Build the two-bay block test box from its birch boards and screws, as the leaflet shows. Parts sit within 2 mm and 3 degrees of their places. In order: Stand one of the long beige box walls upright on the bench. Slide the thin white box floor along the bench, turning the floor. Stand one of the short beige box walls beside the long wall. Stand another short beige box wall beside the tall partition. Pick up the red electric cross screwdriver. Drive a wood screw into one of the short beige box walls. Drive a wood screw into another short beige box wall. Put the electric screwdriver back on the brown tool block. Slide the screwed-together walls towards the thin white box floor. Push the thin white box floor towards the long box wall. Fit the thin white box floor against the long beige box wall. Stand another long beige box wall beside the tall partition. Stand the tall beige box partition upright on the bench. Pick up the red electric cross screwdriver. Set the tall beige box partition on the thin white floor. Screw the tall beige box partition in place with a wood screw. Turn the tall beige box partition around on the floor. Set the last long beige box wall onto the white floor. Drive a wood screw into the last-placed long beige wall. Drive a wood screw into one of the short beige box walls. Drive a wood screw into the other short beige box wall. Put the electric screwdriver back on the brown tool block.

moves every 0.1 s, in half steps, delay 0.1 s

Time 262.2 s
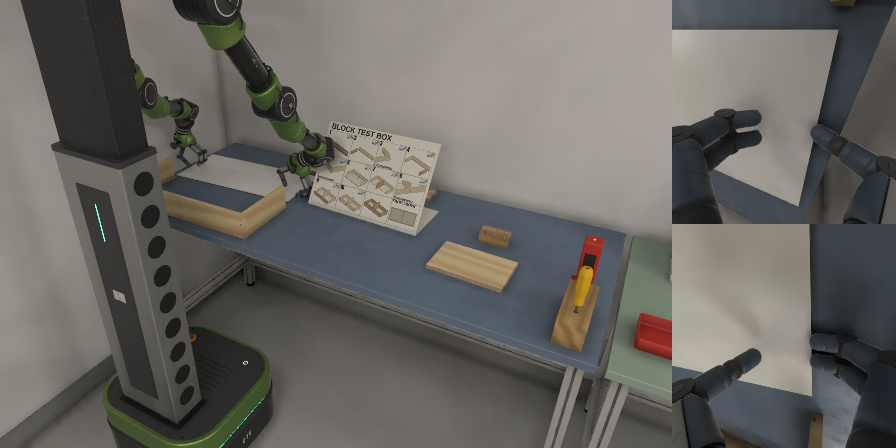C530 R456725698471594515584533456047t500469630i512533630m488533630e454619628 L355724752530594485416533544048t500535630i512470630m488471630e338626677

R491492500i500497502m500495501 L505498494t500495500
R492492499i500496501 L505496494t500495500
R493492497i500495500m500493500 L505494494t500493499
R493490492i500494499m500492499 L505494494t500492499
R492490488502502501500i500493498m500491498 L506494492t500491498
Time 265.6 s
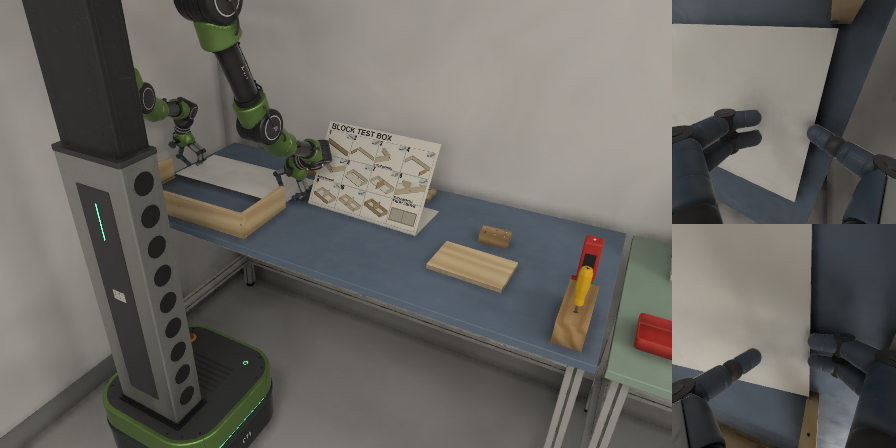C530 R454723689471594516582533454045t500469630i512531631m488531631e445630611 L355722749530594484418534545044t500531629i512470630m488471630e337629672

Ri500487496
Ri500487496 Lt500482493
hold
R486498502m500485496 L509502489
hold
Ri500486496 L509504489
R486498502i500486495m500485495 L509504489
hold
L509502491
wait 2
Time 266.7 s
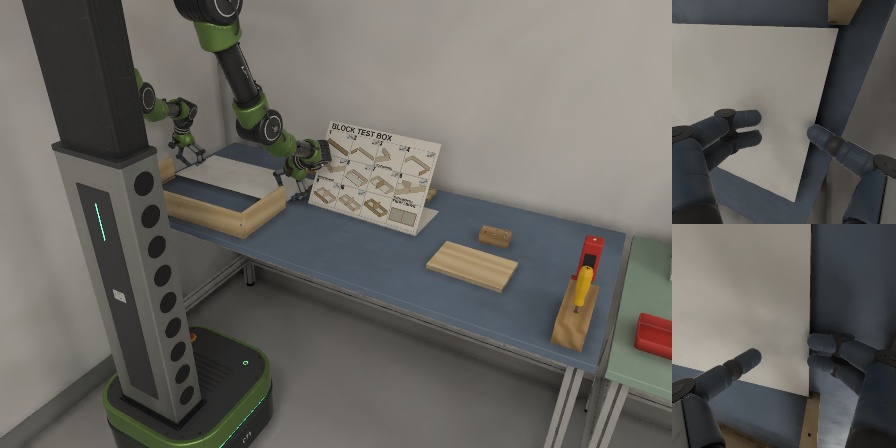C530 R453723689471594516582533454044t500469630i512530630m488530630e445630611 L354723749530594484417534545044t500531629i512470630m488471630e337629672

Lt500481493
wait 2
R488498501 L512500488
L514500489
R491498500 L515502487
L517502488
R491498500 Lt500482493
R491498500
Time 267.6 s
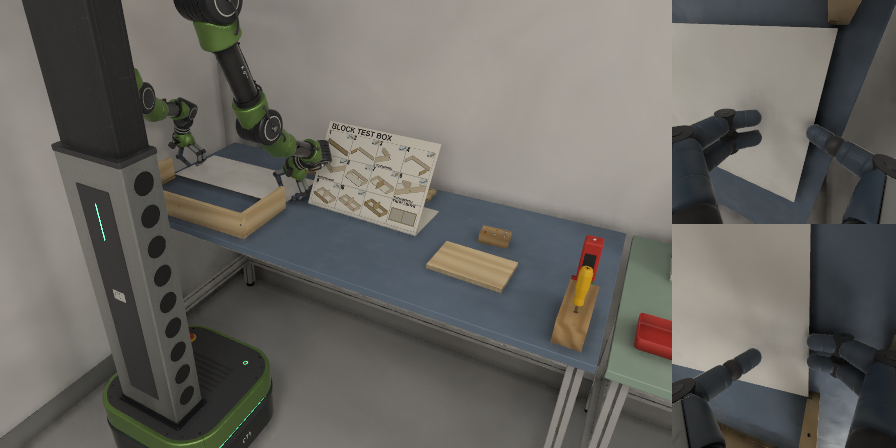C530 R454723689471594516582533454044t500469630i512530630m488530630e445630611 L355723749530594484417534546044t500531630i512470630m488471630e337629672

L514500489
hold
hold
R488498503i500486496m500486496
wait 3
R487498501 L510502487
L509502484
R486498498 L510500483
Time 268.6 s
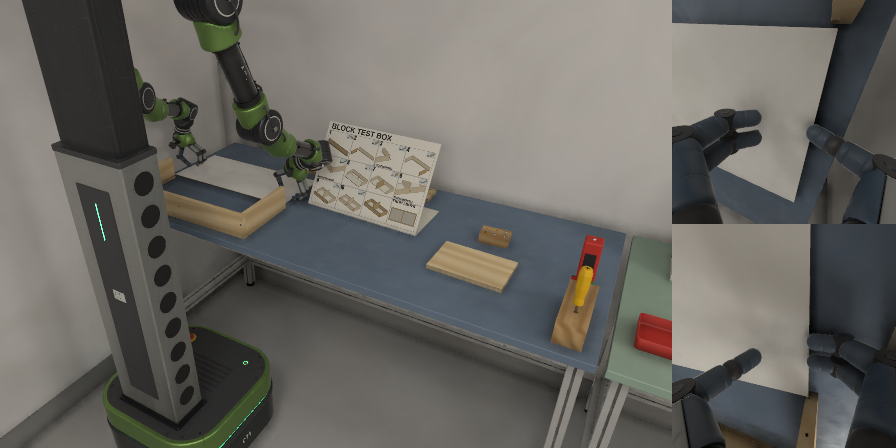C530 R454724689471594516582533454044t500469630i512530630m488530630e445630610 L355723749530594484418534546044t500531630i512470630m488471630e337629672

R485498495 L508500482
R485498495 L508500482
R485498495 L508502482
R486498498
R486500498 L509502484
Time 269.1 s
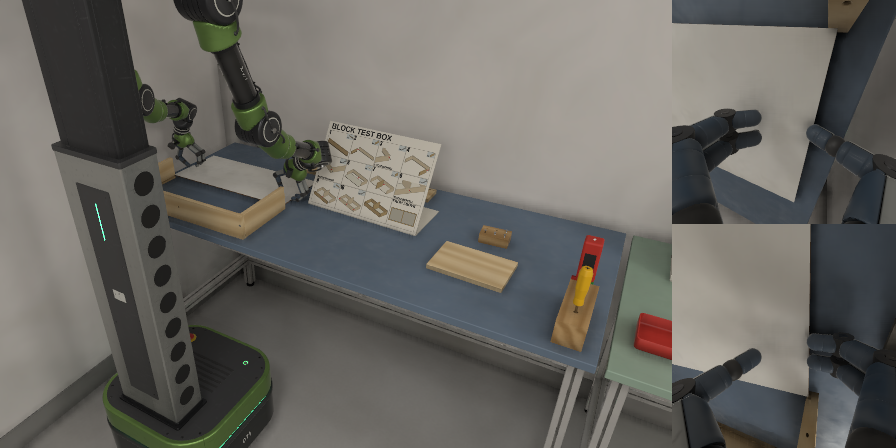C530 R454724688471594516582533454044t500469630i512530630m488530630e444631609 L355722748530594484418533546044t500531630i512470630m488471630e337630670

L509502484498500499500
R486500498 L509504484
L509504484
R486500498i500487496 L509504484
R486500498
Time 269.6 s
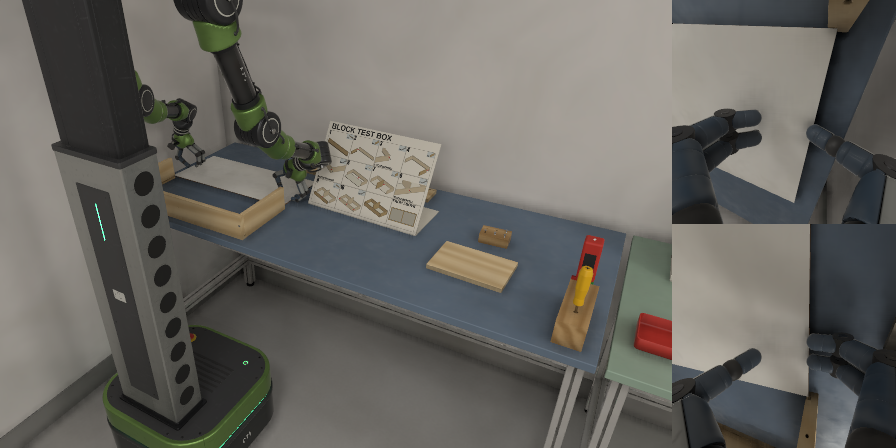C530 R453724687471594516583533454044t500469630i512530630m488530630e444631608 L354723747529594484417533546044t500531630i512470630m488471630e337630670

R484500497 L509504484
L507504484
R484500497 Lt500483493
R484500497 L507502484
L507502484
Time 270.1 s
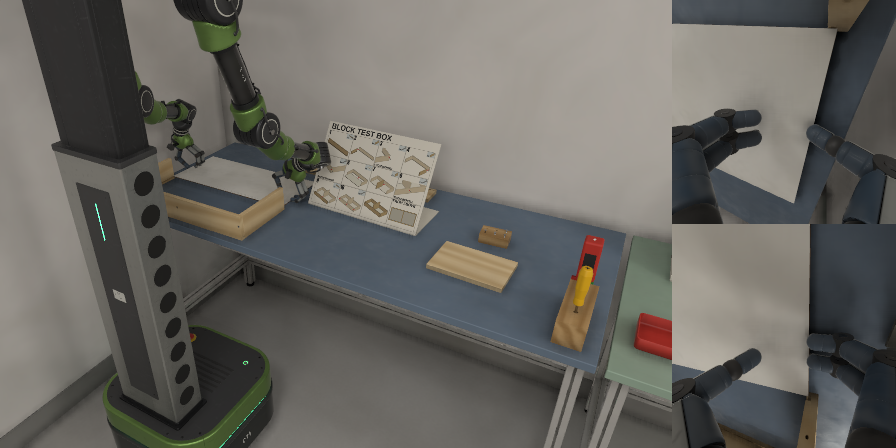C530 R453724686471594516583533454044t500469630i512530630m488530631e443631608 L354723746529594484417533546044t500531629i512470630m488471630e336630669

R486500498
Rm500487496 L509502484
R486498498
Ri500487497
R487498501 L510502487
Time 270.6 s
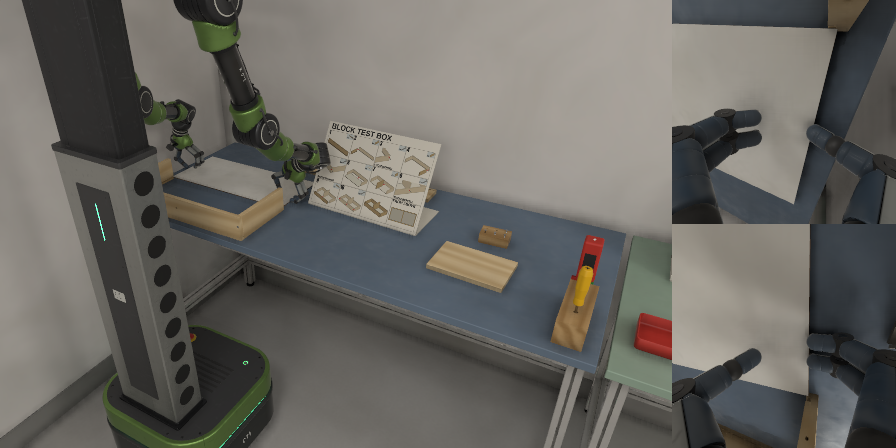C530 R452724685471594516583533454044t500469630i512530630m488530631e443631607 L353723746529594484417533546044t500531629i512470630m488471630e336630668

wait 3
R488498503 L511502490
R489498504
R490498507 L512500492
L514500493
R492496507 L514500493
L514500493
R493494506 L515498491
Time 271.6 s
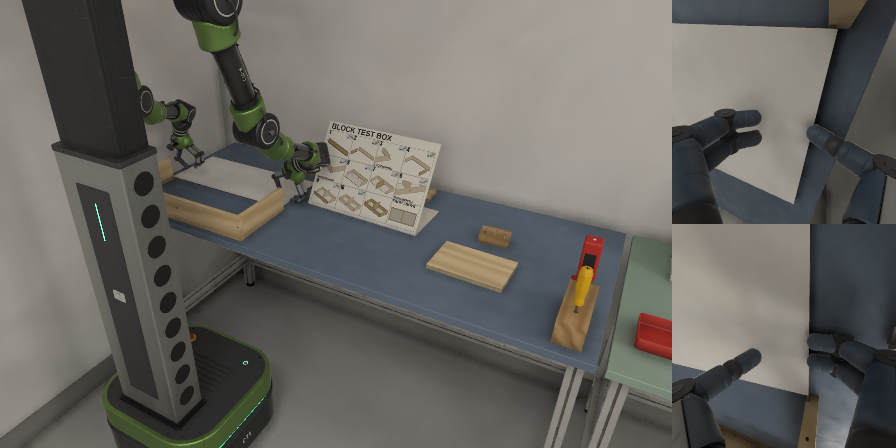C530 R453724686471594516582533454045t500469630i512530631m488530631e443631608 L354723746529594484417533546044t500531629i512470630m488471630e336630669

R491494505
R492492503
Ri500487496 L512500488
R490494502
hold
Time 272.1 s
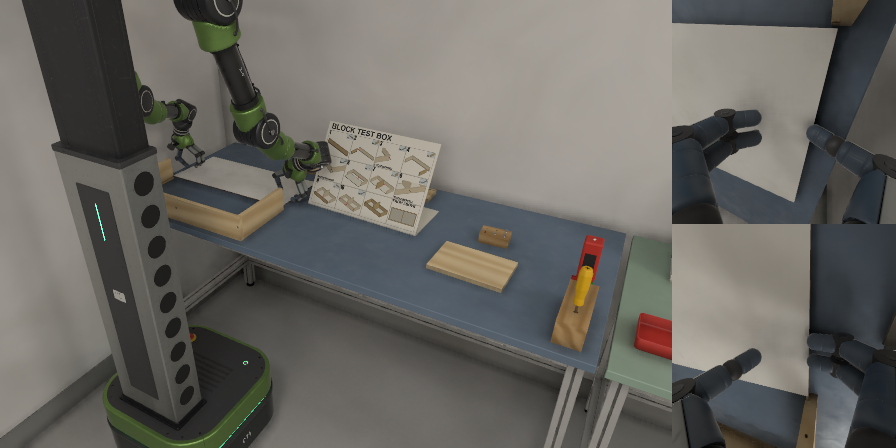C530 R453723686471594516582533454045t500469630i512530631m488530631e443631607 L354723746529594484417533546044t500531629i512470630m488471630e337630669

Rm500487495 L511500490
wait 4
R488496501 L510502487
R487496501
R487498499 L511502485
R487498499i500487495 L511502485
L509502484
